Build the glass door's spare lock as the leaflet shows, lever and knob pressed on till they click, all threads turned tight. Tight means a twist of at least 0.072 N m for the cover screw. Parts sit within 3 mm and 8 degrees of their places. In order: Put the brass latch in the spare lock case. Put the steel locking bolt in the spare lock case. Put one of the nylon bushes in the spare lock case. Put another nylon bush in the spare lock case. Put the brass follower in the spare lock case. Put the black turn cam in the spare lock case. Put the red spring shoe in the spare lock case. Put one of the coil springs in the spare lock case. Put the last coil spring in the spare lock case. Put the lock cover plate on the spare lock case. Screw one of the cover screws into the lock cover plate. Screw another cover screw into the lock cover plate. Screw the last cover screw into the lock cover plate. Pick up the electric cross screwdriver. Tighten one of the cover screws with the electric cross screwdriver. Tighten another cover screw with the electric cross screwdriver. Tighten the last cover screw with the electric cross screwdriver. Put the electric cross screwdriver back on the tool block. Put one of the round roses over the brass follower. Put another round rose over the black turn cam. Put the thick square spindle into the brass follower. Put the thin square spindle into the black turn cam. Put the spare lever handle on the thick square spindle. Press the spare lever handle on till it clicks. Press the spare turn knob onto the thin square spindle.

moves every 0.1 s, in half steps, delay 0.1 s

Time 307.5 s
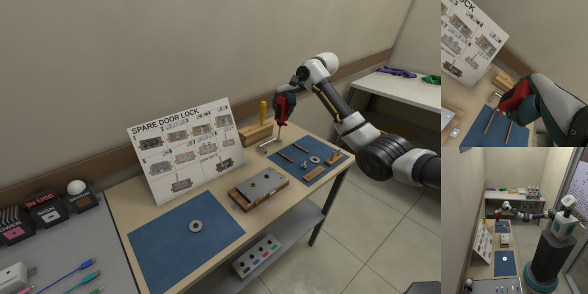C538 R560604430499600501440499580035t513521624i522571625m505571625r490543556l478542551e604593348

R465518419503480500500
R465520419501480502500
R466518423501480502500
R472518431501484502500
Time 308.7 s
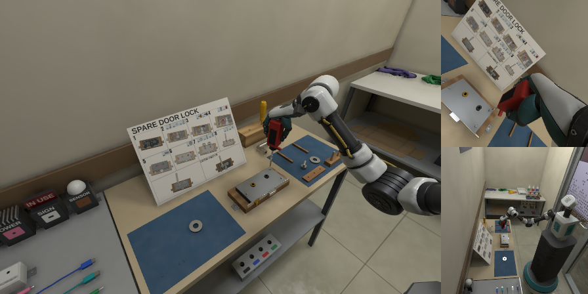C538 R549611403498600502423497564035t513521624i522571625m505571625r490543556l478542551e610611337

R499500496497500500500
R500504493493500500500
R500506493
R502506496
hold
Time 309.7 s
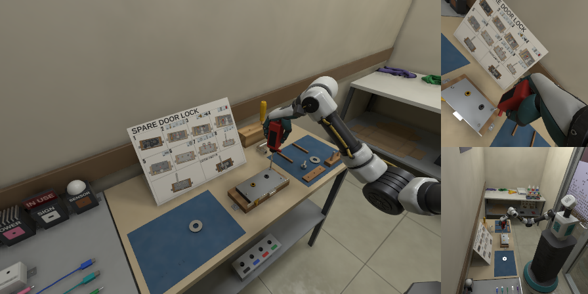C538 R549613402498600499423499564035t513521624i522571625m505571625r490543556l478542551e610611337

R499512496
R498514497
R499516496
R500518497
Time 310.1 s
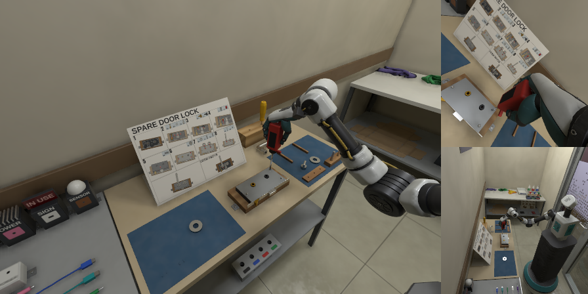C538 R549614402497600500423498564035t513521624i522571625m505571625r490543556l478542551e610612336

hold
R500514497
R500514497
hold
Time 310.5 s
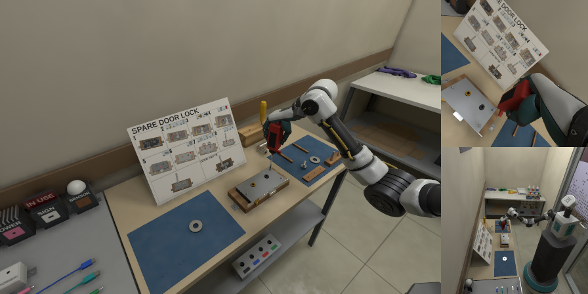C538 R549614402497600500423498564035t513521624i522571625m505571625r490543556l478542551e610612336

R500512497
hold
hold
hold
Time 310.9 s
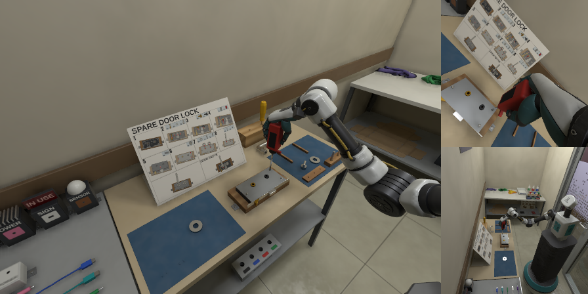C538 R549614402497600500423498564035t513521624i522571625m505571625r490543556l478542551e610612336

R500512497
hold
hold
hold
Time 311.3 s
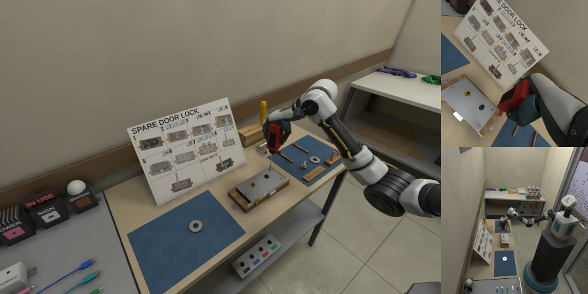C538 R549614402497600500423498564035t513521624i522571625m505571625r490543556l478542551e610612336

hold
R500512497
hold
R500514497
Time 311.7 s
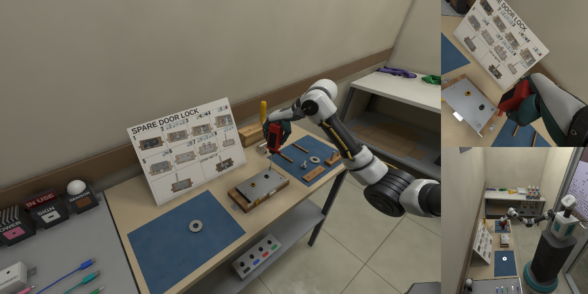C538 R549614402497600500423498564035t513521624i522571625m505571625r490543556l478542551e610612336

Rt505543483i499474491
hold
hold
hold
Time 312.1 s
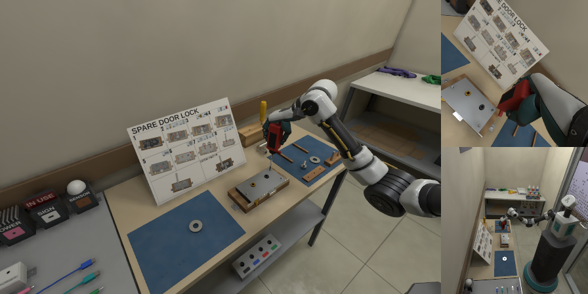C538 R549615402497600500423498564035t513521624i524571625m505572625r490543556l478542551e611612336

hold
hold
Rt506543482
hold
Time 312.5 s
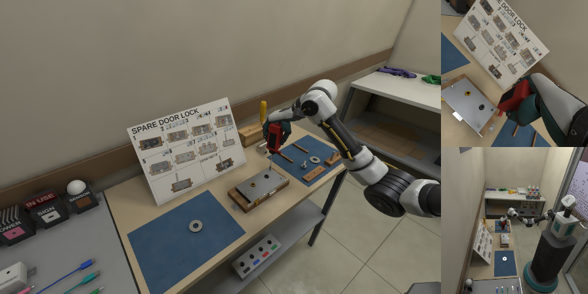C538 R549615402497600500423498564035t513521624i524571625m505572625r490543556l478542551e611612336

hold
hold
R499514496
hold
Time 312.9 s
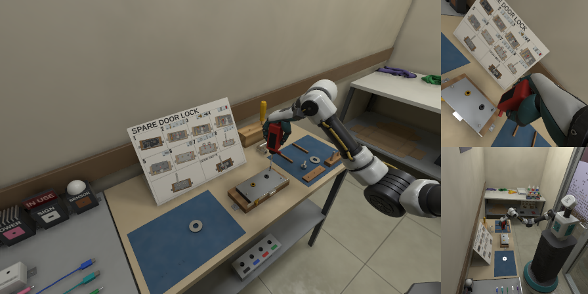C538 R549615402497600500423498564035t513521624i524571625m505572625r490543556l478542551e611612336

hold
hold
Rt507543482
hold
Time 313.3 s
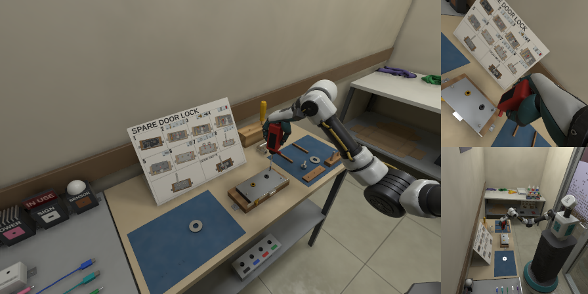C538 R549615402497600500423498564035t513521624i524571625m505572625r490543556l478542551e611612336

R500514497
hold
hold
hold
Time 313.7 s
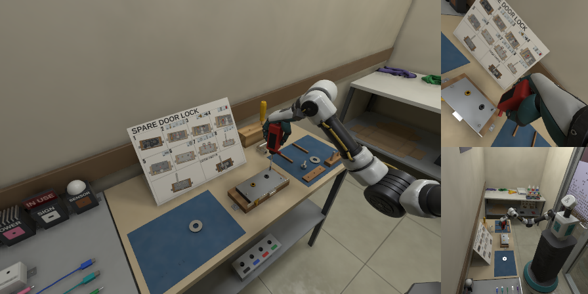C538 R549615402497600500423498564035t514521624i524571625m505572625r490543556l478542551e611612336

hold
hold
hold
hold
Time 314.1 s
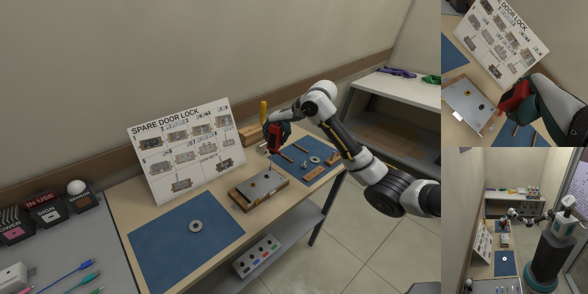C538 R549615402497600500423498564035t514521624i524571625m505572625r490543556l478542551e611612336

R499514496
Rt508543482i496473490m500474488
hold
hold
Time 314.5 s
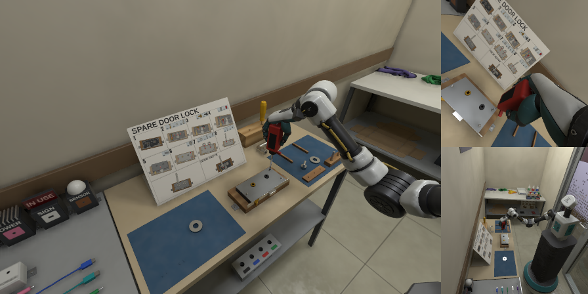C538 R549615402497600500423498564035t514521624i523571625m507572625r490543556l478542551e611612336

hold
R500514497
hold
hold
